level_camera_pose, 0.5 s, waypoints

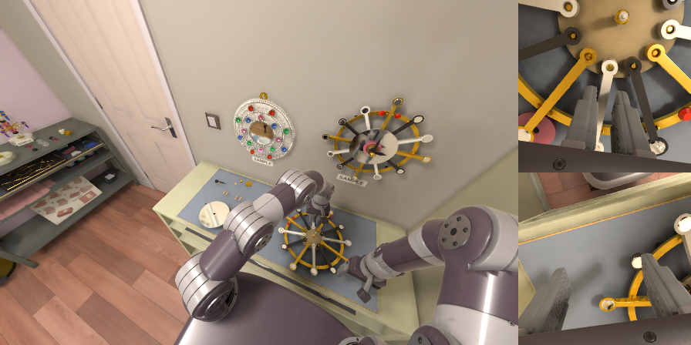R 329 704 167, -8 100 3, -87 -8 48, 75. L 265 755 432, 3 100 -4, -98 4 20, 19. Base. Camera 1610, 0 71 71, 100 0 0
R582676292492600503413492548075 L566689358503600496402504520019 B500500500

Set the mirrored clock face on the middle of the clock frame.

R556678308482598508446483582075 L540684359512599492401511487059
